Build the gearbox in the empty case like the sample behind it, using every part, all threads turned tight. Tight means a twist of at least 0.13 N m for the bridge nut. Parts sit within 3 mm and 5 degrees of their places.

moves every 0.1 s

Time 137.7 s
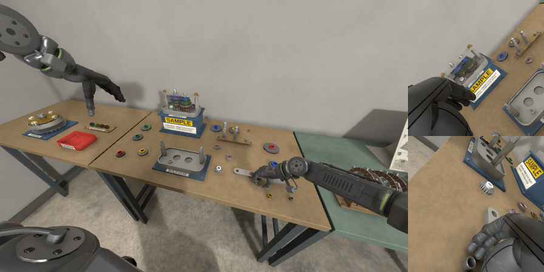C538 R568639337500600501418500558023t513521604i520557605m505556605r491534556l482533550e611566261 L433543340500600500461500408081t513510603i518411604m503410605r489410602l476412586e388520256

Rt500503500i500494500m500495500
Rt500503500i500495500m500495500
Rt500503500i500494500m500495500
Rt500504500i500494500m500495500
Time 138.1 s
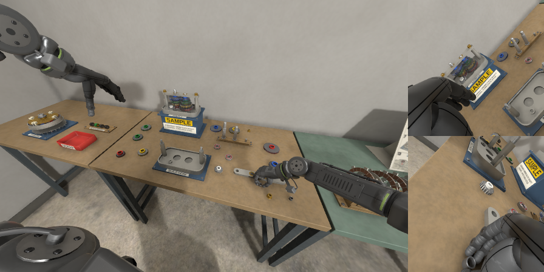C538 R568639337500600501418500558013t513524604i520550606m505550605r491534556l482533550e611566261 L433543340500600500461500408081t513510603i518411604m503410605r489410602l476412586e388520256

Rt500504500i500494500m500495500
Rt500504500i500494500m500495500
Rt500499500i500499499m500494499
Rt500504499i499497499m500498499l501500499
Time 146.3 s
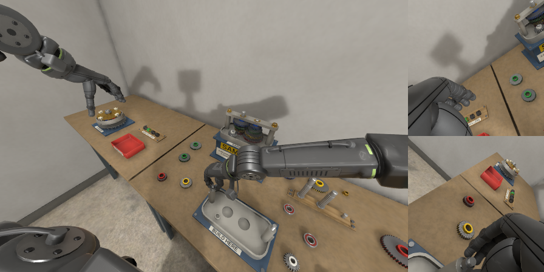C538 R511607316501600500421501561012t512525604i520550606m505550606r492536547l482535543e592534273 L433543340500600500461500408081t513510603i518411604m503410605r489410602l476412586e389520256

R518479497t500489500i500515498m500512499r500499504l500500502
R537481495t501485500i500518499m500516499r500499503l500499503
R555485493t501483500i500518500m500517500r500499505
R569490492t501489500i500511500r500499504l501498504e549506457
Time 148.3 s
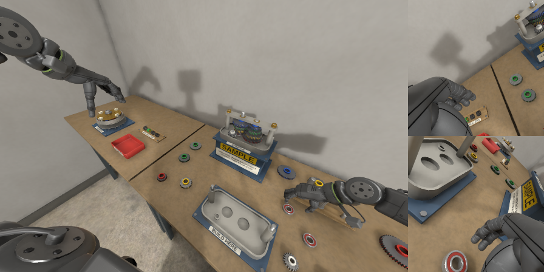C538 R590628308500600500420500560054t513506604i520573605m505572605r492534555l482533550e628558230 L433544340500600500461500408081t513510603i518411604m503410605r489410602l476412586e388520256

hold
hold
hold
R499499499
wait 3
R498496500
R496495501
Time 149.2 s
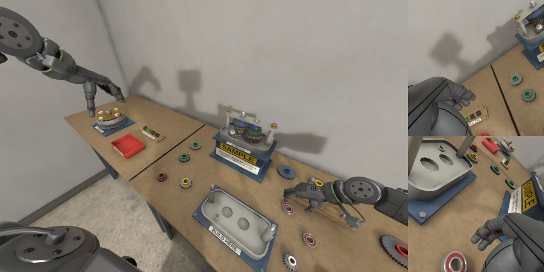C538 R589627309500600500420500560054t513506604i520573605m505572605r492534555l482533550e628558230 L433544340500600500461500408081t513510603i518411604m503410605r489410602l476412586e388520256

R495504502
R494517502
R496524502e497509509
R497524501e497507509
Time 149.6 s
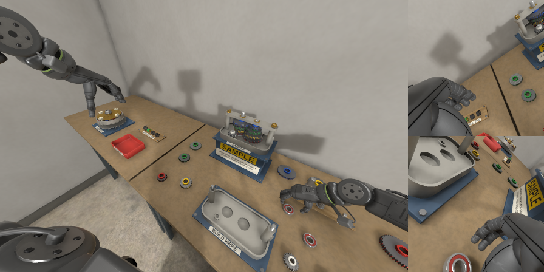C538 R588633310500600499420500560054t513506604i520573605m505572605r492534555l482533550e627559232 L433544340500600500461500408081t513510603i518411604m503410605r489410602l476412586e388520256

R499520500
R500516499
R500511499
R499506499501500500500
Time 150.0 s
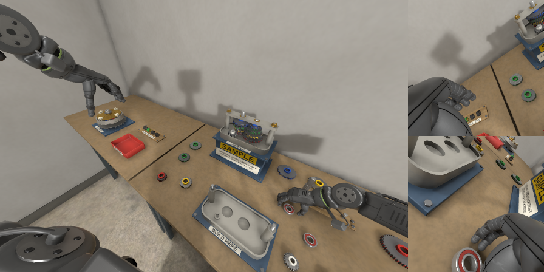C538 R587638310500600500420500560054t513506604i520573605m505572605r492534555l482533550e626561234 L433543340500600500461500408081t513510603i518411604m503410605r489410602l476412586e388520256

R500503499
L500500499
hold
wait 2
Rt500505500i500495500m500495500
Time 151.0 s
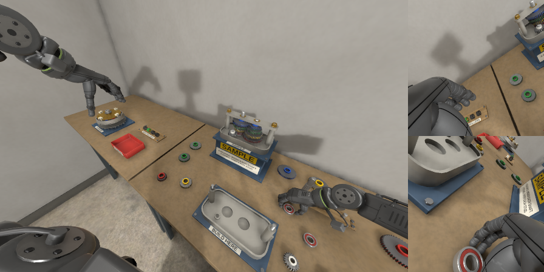C538 R587639310500600500420500560040t513513604i520566605m505565606r492534555l482533550e626562234 L433543340500600500461500408081t513510603i518411604m503410605r489410602l476412586e388520256

Rt500504500i500495500m500495500
Rt500504500i500495500m500495500
Rt500499500i500495500m500499500
Rt500501500i500499500m500499499
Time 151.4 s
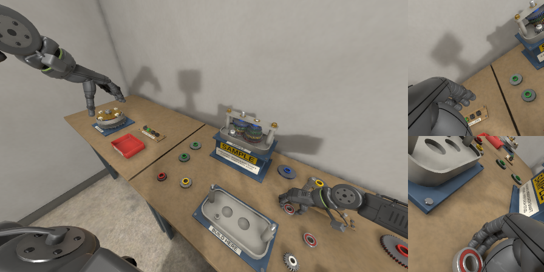C538 R587639310500600500420500560036t513513605i520561606m505562606r492534555l482533550e626562234 L433543340500600500461500408081t513510603i518411604m503410605r489410602l476412586e388520256

Rt500508499i499498500m500496499l500500499
Rt501515498i499496499m500494498r500500498l500500498
Rt501517497i499494499m500493498l501500498
R500498499t501515497m500492498r500500497l501500498
R500497499t501516497i499492499m500491498l501500498
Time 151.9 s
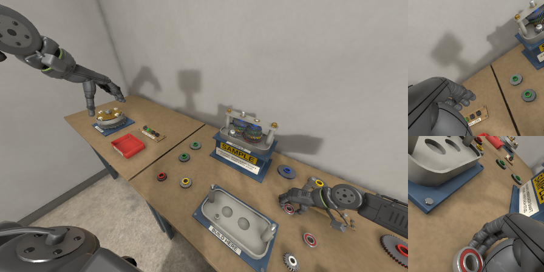C538 R587638310500600500420500560033t513516604i520562606m505562605r492534553l483533548e626562234 L433543340500600500461500408081t513510603i518411604m503410605r489410602l476412586e388520256

R499493499i499491498r500500498
R498487499r500500498l500500498
R490482498
R476479497i499493498r500500498l500500498
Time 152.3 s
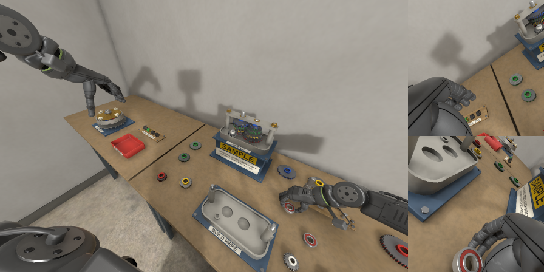C538 R585634310500600500420500560033t513515605i520561605m505561606r492534550l482533546e627560234 L433543340500600500461500408081t513510603i518411604m503410605r489410602l476412586e388520256

R458478496
R442478495r500501498l500501498e492478521
R431480494e487475531
R426483493e481474539
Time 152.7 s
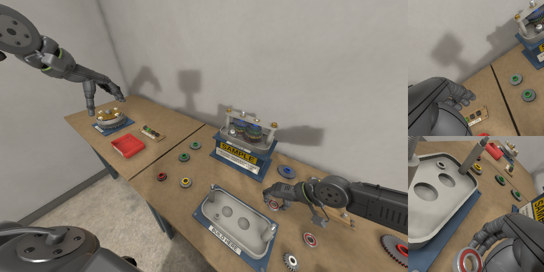C538 R565627308501600500420500560033t513515605i520561605m505561606r492534548l482534544e624552240 L433543340500600500461500408081t513510603i518411604m503410605r489410602l476412586e388520256

R425488492e477481542
R425493492r499501499l500501499
R430497492
R438500493500501501500
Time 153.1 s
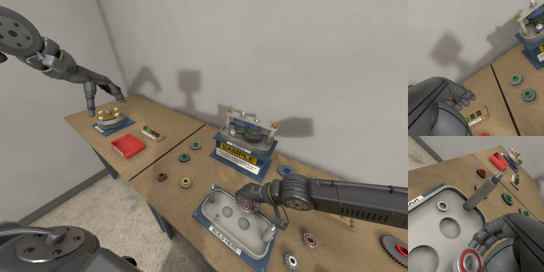C538 R538625306501600500420501560033t513515605i520561605m505561606r491535547l482535543e616548255 L433544340500600500461500408081t513510603i518411604m503410605r489410602l476412586e388520256

R452503494
R466503496
R478502497
R488501498
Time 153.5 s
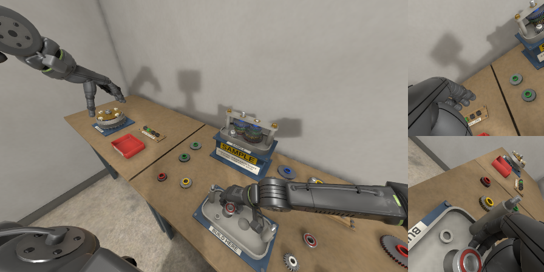C538 R526626305501600500420501560033t513515605i520561605m505561606r491535547l482535543e609554264 L433544340500600500461500408081t513510603i518411604m503410605r489410602l476412586e388520256

R494501498
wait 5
R501499498
hold
hold
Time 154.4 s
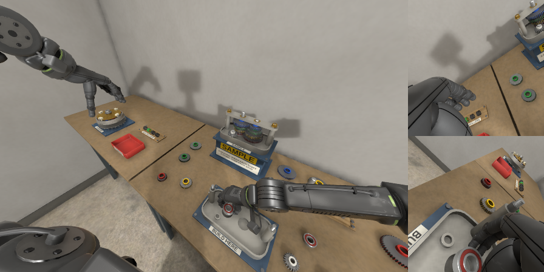C538 R525626305500600500420500561033t513515605i520561605m505561606r491535547l482535543e608555264 L433544340500600500461500408081t513510603i518411604m503410605r489410602l476412586e388520256

hold
R501505499
R500511499
R500513499
R500512499
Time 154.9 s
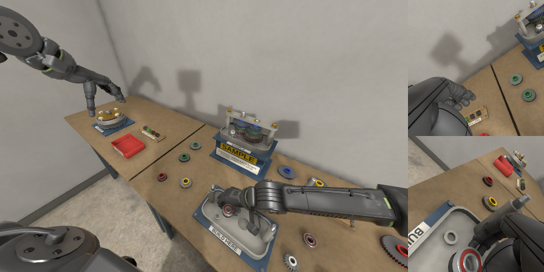C538 R525629305500600500420500561033t513515605i520561605m505561606r491535547l482535543e608557265 L433544340500600500461500408081t513510603i518411604m503410605r489410602l476412586e388520256

R500508499
R500506498
hold
hold
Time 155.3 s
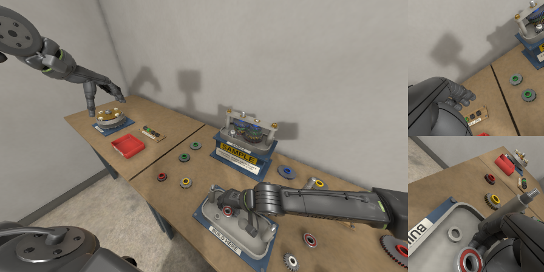C538 R525632305500600500420500561033t513515605i520561605m505561605r491535547l482535543e608559265 L433544340500600500461500408081t513510603i518411604m503410605r489410602l476412586e388520256

hold
Rt500508499i500496500m500496499
Rt500499500i500499500m500499500
R501499499i500501500m500501500
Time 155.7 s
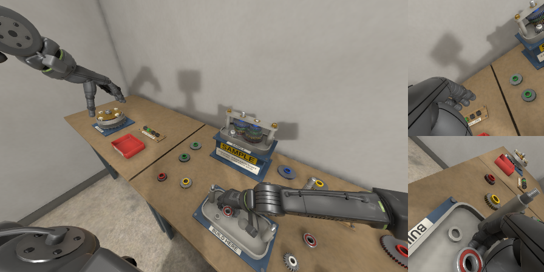C538 R525632305500600500420500561035t513514605i520561605m505561605r491535547l482535543e608559265 L433544340500600500461500408081t513510603i518411604m503410605r489410602l476412586e388520256

R501498499t500499500i500502500m500502500
R501494499t500499500i500503500m500503500e501494500
R501489498t500498500i500503500m500503500e501489500
R501489498t500493500i500508500m500508500r500499502l500499503e501488500
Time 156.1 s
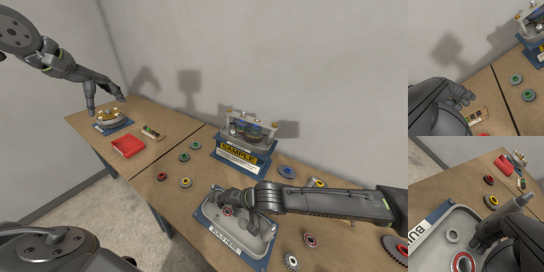C538 R525629305500600500420500561040t513512605i520565605m505565606r491535547l482535543e608557265 L433543340500600500461500408081t513510603i518411604m503410605r489410602l476412586e388520256

R501491498t500494500r500499505
Rt500496500l500499505
hold
Rr500500502
Rr500500502l500500501
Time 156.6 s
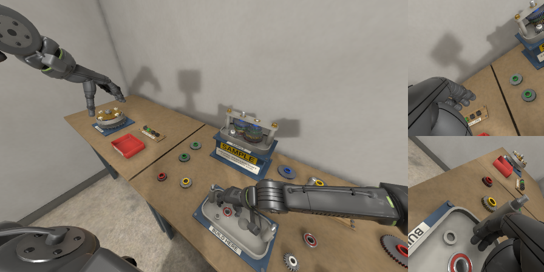C538 R525628305500600500420500561052t512507605i520571605m505571605r491534553l481534548e608555265 L433543340500600500461500408081t513510603i518411604m503410605r489410602l476412586e388520256

R500499499t500501500l500500501
Rr500500502
Rl501500501
R504498498501499501500t500499500i500502500m501502500
R510495496501498501500
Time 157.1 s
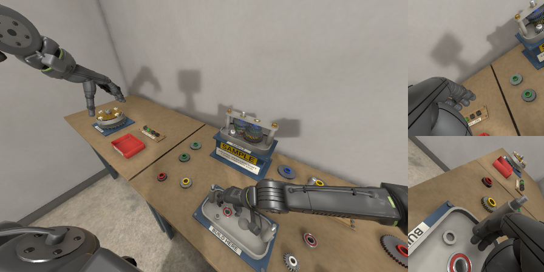C538 R526627305500600500420500560052t512507605i520572605m505572606r491534555l482534549e608555264 L433544340500600500461500408081t513510603i518411604m503410605r489410602l476412586e389520256

R524493492500495500500i500501500l500499501
R542492486500491500500
R559492482500488500500e531476457
R570493480500486500500e536491444
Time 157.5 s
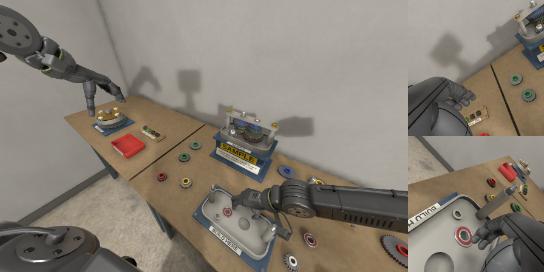C538 R542625300500600501414500551054t512507605i520573605m506573605r491534555l482533550e616548255 L433544340500600500461500408081t513510603i518411604m503410605r489410602l476412586e389520256

R574495478500484500500
R575498477500483500500
R575501476499483500500
R576504476499483500500e515516448
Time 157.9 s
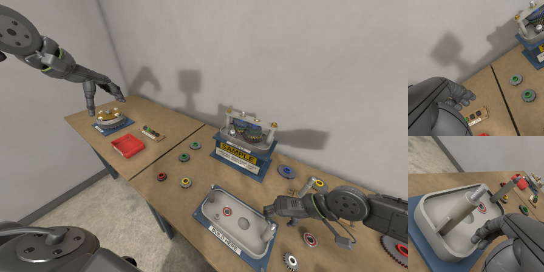C538 R568624293500600501405500532054t512507605i520573605m506573605r491534555l482533550e627552232 L433543341500600500461500408081t513510603i518411604m503410605r489410602l476412586e388520257

R572506477499484500500e509511458
R565508480500486500500e505507470
R552507483500488500500
R539506488499491500500
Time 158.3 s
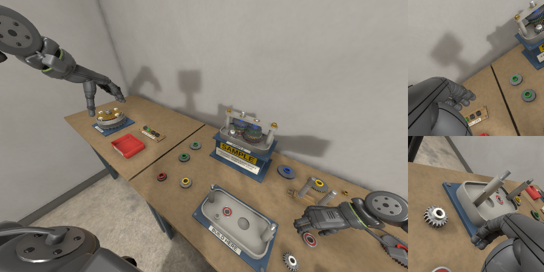C538 R590627286499600501401499516054t512507605i520573605m506573605r491534555l482533550e630556219 L433544341500600500461500408081t513510603i518411604m503410605r489410602l476412586e388520257

R526504491499494499500
R515502495
R507501497
hold
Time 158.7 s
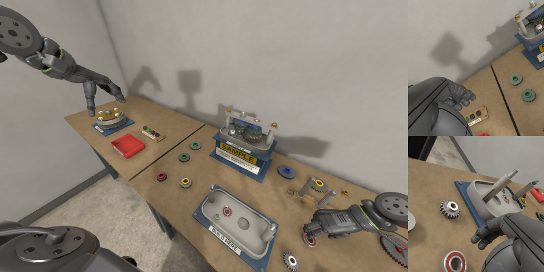C538 R596628285500600501401499512054t512507605i520573605m506573605r491534555l482533550e630557217 L433544341500600500461500408081t513510603i518411604m503410605r489410602l476412586e388520257

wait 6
R499499499
hold
hold
hold
R498496499
R496495499
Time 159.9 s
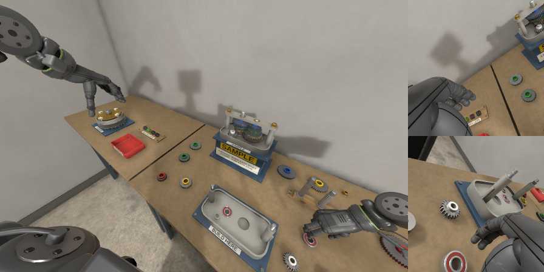C538 R595628285500600500401500513054t512507605i520573605m506573605r491534555l482533550e630557217 L433544341500600500461500408081t513510603i518411604m503410605r489410602l476412586e388520257

R494503499
R494515499
R495523499
R497524499
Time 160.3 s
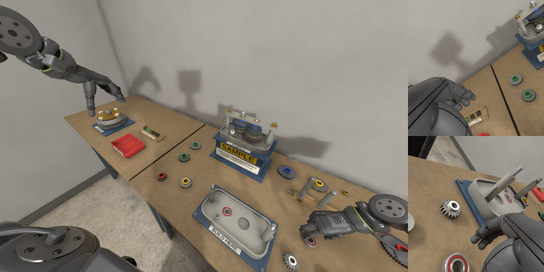C538 R594632285500600500401500513054t512507605i520573605m506573605r491534555l482533550e630558219 L433544341500600500461500408081t513510603i518411604m503410605r489410602l476412586e388520257

R498520499
R499515499500500500500
R499510499
R499506499
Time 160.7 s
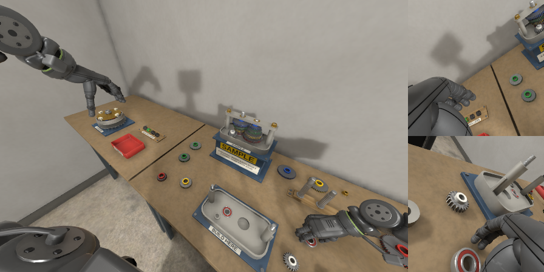C538 R593638285500600500401500512054t512507605i520573605m506573605r491534555l482533550e630561220 L433544341500600500461500408081t513510603i518411604m503410605r489410602l476412586e388520257

R500503499
hold
hold
hold
Rt500504500i500495500m500495500
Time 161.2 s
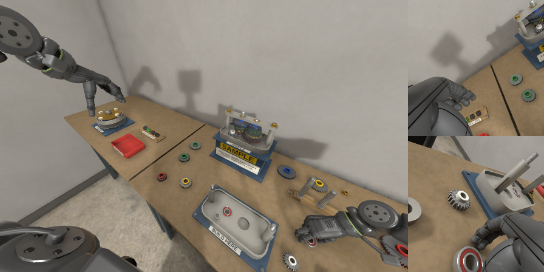C538 R593639285500600500401500512053t512507605i520572605m506573605r491534555l482533550e630561221 L433544341500600500461500408081t513510603i518411604m503410605r489410602l476412586e388520257

hold
Ri500495500m500495500
Rt500504500i500495500m500495500
Ri500495500m500495500
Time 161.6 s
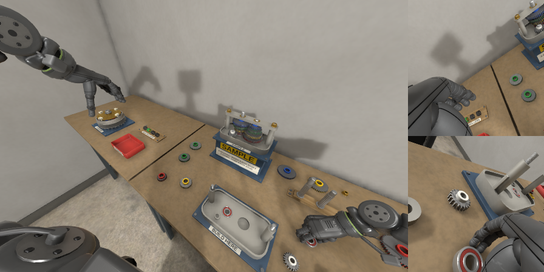C538 R593639285500600500401500512042t513511605i520566605m506566606r491534555l482533550e630561221 L433544341500600500461500408081t513510603i518411604m503410605r489410602l476412586e388520257

Rt500504500i500495500m500494500
Rt500504500i500495500m500494500
Rt500504500i500495500m500494500
Rt500499500i500497500m500499500
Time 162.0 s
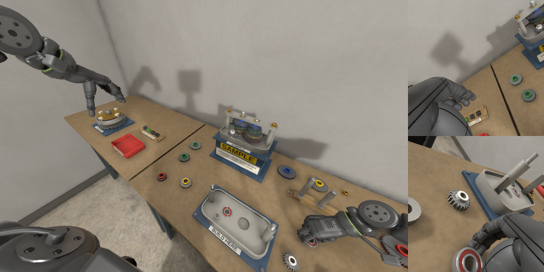C538 R593639285500600500401500512035t513513605i520561606m506561606r491534555l482533550e630561221 L433544341500600500461500408081t513510603i518411604m503410605r489410602l476412586e388520257

Rt500507499m500497499
Rt501513498i499496499m499495498r500500498l501500498
Rt501518496i499494498m499493497
R500499499r500500498e500497502
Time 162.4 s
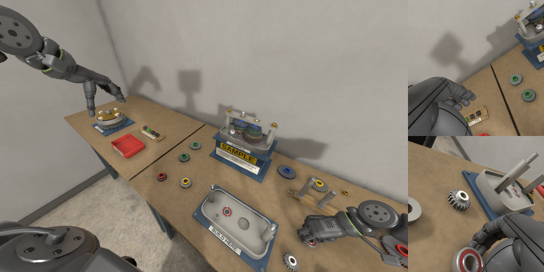C538 R593639285500600500401500512033t513515604i520561605m505561605r491534554l482533548e630561221 L433544341500600500461500408081t513510603i518411604m503410605r489410602l476412586e388520257

R500497499t501517496i499492498m500491497r500500498l501500498
R499491500t501516497r500500498
R497484501i499491499r500500498l501500498
R487478507
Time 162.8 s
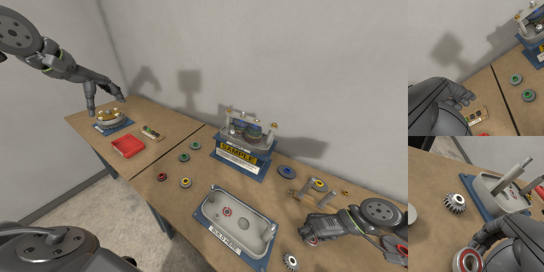C538 R592635285500600500401500513033t513515604i520561605m505561605r492534551l483533546e630559220 L433544341500600500461500408081t513510603i518411604m503410605r489410602l476412586e388520257

R471474517r500500498l500500498
R453472525e495487533
R437474528e490486543
R426479524r500501498l500501498e486487548
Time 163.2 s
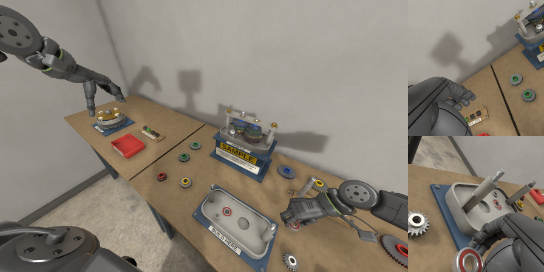C538 R575626294500600500401500512033t513515604i520560606m505561605r492534550l482533545e628555230 L433543341500600500461500408081t513510603i518411604m503410605r489410602l476412586e388520257

R420486515e481489551
R422493506e480490547
R429500498e478492544
R443504494m500492498r500501499l500501500e479493536
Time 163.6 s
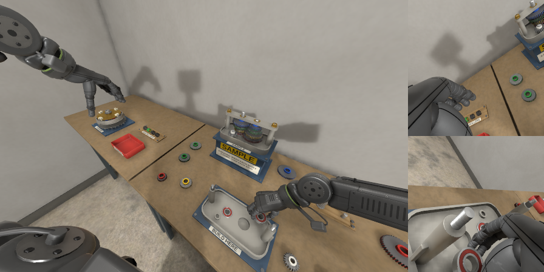C538 R548624297501600500401501512033t513515604i520560606m505561605r492535548l482534543e621552247 L433544340500600500461500408081t513510603i518411604m503410605r489410602l476412586e388521256

R458506493e482496528
R474505494
R485502495
R493501496
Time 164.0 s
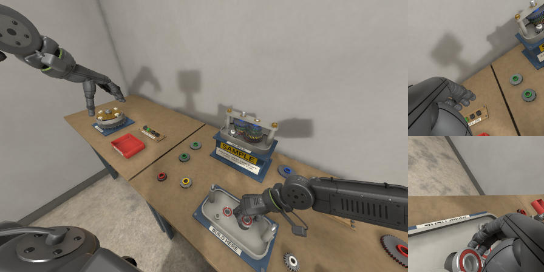C538 R539626295500600500401500512033t513515604i520560606m505561605r492535548l482535543e616549255 L433543340500600500461500408081t513510603i518411604m503410605r489410602l476412586e388520256

hold
R499499499500499500500
R500499499
hold
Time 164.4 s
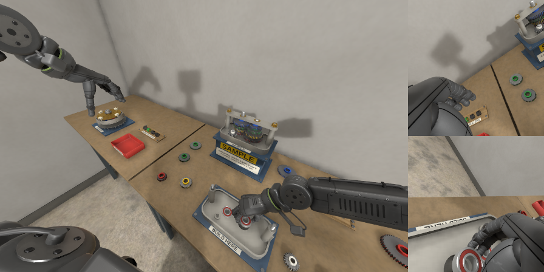C538 R538625295500600500401500511033t513515604i520560606m505561605r492535548l482535543e616549256 L433543340500600500461500408081t513510603i518411604m503410605r489410602l476412586e388520256

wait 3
R501500498
hold
hold
R501499499
hold
hold
R500506499
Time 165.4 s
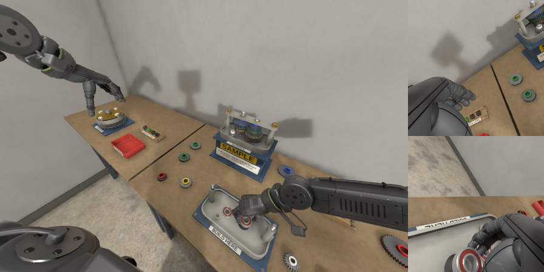C538 R538626295500600500401500512033t513515604i520560606m505561605r492535548l482535543e616550255 L433543340500600500461500408081t513510603i518411604m503410605r489410602l476412586e388520256

R499512499
R499514499
R500512499
R501508499
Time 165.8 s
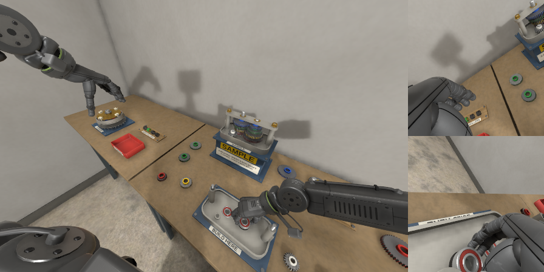C538 R538630295500600500401500512033t513515604i520560606m505561605r492535548l482535543e615552257 L433543340500600500461500408081t513510603i518411604m503410605r489410602l476412586e388520256

R501506498
hold
hold
hold
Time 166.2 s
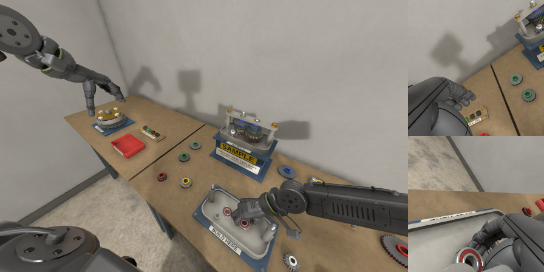C538 R538631295500600500401500512033t512515604i520560606m505561605r492535548l482535543e615553257 L433543340500600500461500408081t513510603i518411604m503410605r489410602l476412586e388520256

hold
Rt500508499i499495499m500496499
R500500498t500499500i500499500m500499500
R500499498i500501500m500501500
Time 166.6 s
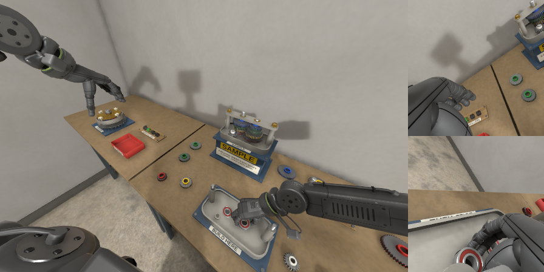C538 R538631295500600500401500512034t512514604i520561606m505561606r492535548l482535543e615553257 L433543341500600500461500408081t513510603i518411604m503410605r489410602l476412586e388520256

R500498498t500499500i500502500m500502500
R501494499t500499500i500503500m500502500
R501490499t500498500i500503500m500503500
R502489499t500493500i500509500m500508500r500499502l500500501
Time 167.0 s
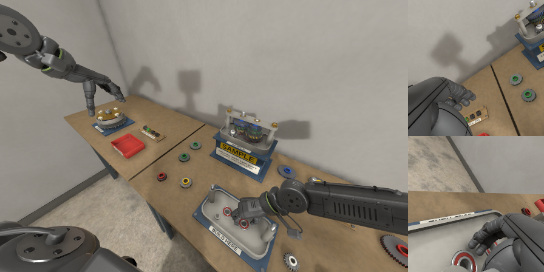C538 R538630295500600500401500512039t512512604i520564606m505564606r492535548l482535543e615552256 L433543340500600500461500408081t513510603i518411604m503410605r489410602l476412586e388520256

R501491498t500495500r500497503l501498503
R501495499r500499505l500499504
hold
Rr500500502l500500502
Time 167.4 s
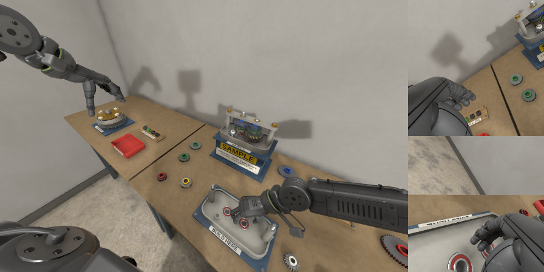C538 R538628295500600500401500512051t512507604i520571606m505571606r492534552l482533547e616551256 L433543340500600500461500408081t513510603i518411604m503410605r489410602l476412586e388520256

Rr500500502
Rl500500501
R501499498r500500502l500500501
R506496498501501500500l500500501
R514492498501502500500l500500501e508495488
